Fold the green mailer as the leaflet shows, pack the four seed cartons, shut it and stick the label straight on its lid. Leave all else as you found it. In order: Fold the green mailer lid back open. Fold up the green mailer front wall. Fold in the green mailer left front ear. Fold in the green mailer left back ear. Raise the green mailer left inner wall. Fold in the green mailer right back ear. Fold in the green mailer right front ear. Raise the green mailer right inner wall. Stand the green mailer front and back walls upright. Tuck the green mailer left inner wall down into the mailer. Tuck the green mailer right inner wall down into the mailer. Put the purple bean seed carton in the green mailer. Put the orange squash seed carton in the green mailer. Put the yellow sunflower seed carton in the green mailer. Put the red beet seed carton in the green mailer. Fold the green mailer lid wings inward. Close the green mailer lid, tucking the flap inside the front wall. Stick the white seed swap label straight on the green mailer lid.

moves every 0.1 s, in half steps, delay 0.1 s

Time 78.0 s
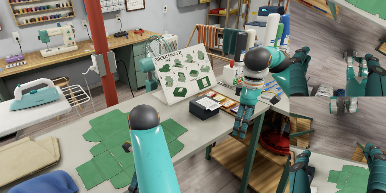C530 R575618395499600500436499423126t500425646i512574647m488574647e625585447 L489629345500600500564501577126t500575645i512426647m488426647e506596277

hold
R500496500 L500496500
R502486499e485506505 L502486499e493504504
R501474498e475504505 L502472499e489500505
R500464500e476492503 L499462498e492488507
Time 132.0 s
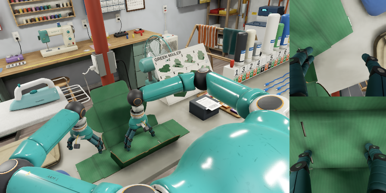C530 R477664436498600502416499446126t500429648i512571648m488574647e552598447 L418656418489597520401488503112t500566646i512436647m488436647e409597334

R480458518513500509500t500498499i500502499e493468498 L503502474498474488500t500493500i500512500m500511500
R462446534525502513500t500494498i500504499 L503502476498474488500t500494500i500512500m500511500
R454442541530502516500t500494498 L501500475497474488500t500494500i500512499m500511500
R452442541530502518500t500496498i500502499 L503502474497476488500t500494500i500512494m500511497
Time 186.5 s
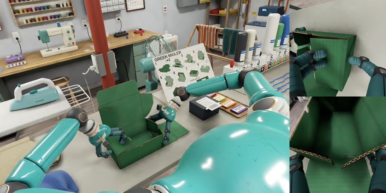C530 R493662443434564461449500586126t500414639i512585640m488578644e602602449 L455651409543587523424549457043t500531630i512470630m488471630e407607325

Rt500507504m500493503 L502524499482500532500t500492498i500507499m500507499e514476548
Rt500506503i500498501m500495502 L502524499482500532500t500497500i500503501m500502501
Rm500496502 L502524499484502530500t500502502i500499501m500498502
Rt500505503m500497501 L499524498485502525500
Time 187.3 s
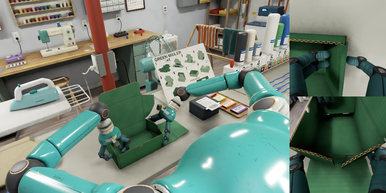C530 R493662443434564461449500586126t500415640i512583641m488579643e602602449 L453659409512599506413513452033t500526628i512475629m488475630e412603339

Rt500502501m500501500 L493510496502500499500t500499500i500503500m500503500
Rm500501500 L493508496503500497500t500499500
Rm500502499 L493506496503500495500t500499500
L495506497501500496500t500498500i500503500m500502500
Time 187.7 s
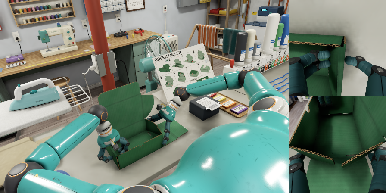C530 R493662443434564461449500586126t500415640i512583641m488581643e602602449 L452661408512599507413514452028t500523628i512477630m488478630e411604337

L499502498496500501500t500497499m500503499
Rt500502501 L501498498492500509500t500497499i500504499m500503499
Rt500503502m500499501 L503496497489500512500t500497499i500504499m500504499
Rt500504502 L503496497488500510500t500496499i500504499
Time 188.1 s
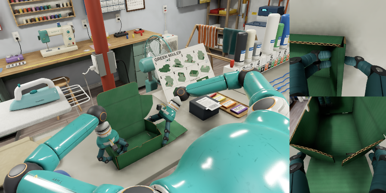C530 R493662443434564461449500586126t500416640i512583642m488582642e602602449 L452662407512599504413512452024t500521628i512479630m488480629e411604338

L504494499488500510500
Ri500498501 L504496499491500511500t500498499i500502500m500501500
R498500501 L503504497494502508500t500500499i500499500
R496500499t500502501 L505512496t500502500i500498500m500498500
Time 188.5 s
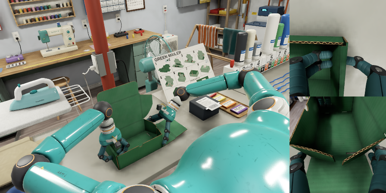C530 R493662443435564461449500586126t500417641i512583642m488581643e602602449 L452661406504600496413501451021t500520629i512481629m488482629e414602343

R495500497m500501499 L505516496
R495500497t500501501 L505518494
hold
hold
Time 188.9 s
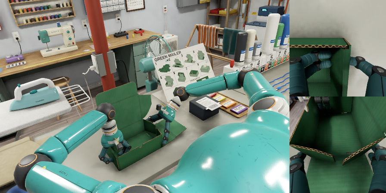C530 R493662443434564460449500586126t500416641i512583642m488581642e601602450 L453663406502600495412500452027t500523629i512479629m488480629e414603344

Rt500502501 Lt500498500
hold
L500504500i500501500
R498500499 L502510499t500498499
L503516497t500497500m500500501
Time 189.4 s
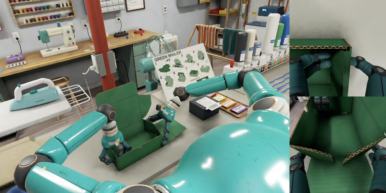C530 R493662443434564461449500586126t500416640i512583642m488582642e601602450 L453664405502600495413500452027t500523629i512479629m488480629e414604344

R497500497 L503512497t500492497i500505499m500505499
Lt500486494i500510496m500509496
R498500499 Lt500485493i500511495m500510495
Rt500503501 Li500510496m500509497
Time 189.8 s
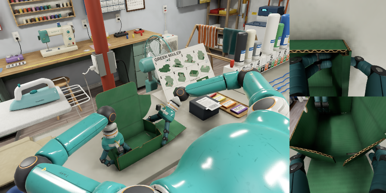C530 R493662443434564461449500586126t500416640i512584641m488582642e601602450 L453666405502600495413499451019t500519627i512482629m488483628e414605343

Rm500499501 Lt500489496i500509497
Rt500504502i500494503m500498501 Lt500490496m500506499
Rt500505503i500492504m500496502 L502498501t500491497i500507498m500505500
Rt500506503i500490505m500495502 Lt500491496i500507498
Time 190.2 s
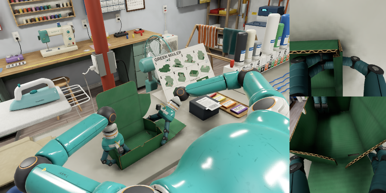C530 R493662443434564461450500586126t500417641i512587639m488581642e601602450 L453666404502600495413499451006t500512626i512488627m488490626e414605343

Rt500505502i500492504m500493503 L501498502t500490495i500508497m500505499
Rt500503502i500493504 Lt500488494i500510496m500507498
Rt500502501m500495502 L498500501m500508497
Rm500496502 L498500501t500487494i500511495
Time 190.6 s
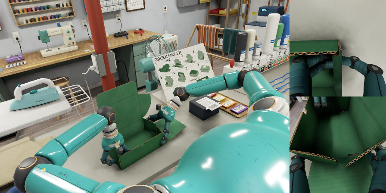C530 R493662443434564461450500586126t500419642i512587639m488579643e601602449 L453666404502600495413499451005t500512627i512489629m488490628e414605343

Rt500502500m500497501 L498500501t500487493i500511494
Rt500501500m500499500 Lm500509496
Ri500494503 L498502501
Rt500502501m500497501
Rt500503502i500493504m500494503
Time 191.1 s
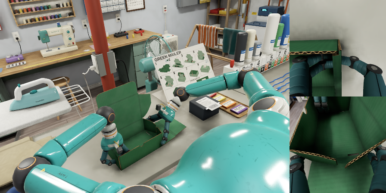C530 R492662443434564462450500587126t500418641i512586640m488579643e601602450 L452665404502600495413500451005t500511628i512489630m488490629e414604342

Rt500504502m500493503
Rm500493503
Rt500503501m500496502
Rt500502501i500495502m500498501
R497500497500496500500t500501500i500498501m500499500
R495500497500494500500t500499500i500501500m500501500
R495500497500492500500t500497499i500502499m500502499
R495500497t500496497i500502498m500503498
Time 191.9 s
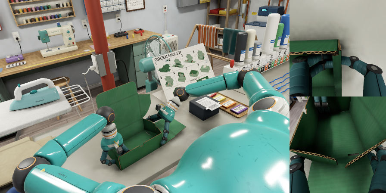C530 R492662443434564461449500586126t500419641i512588639m488579643e601602450 L452665404502600495413500451005t500511628i512489630m488490629e414604342

R495500497500494500500t500495496i500503497m500503497
R493500498t500505503i500494503m500497502
R493498498500494500500t500509506i500495503m500491506
R500496500i500505496m500491506
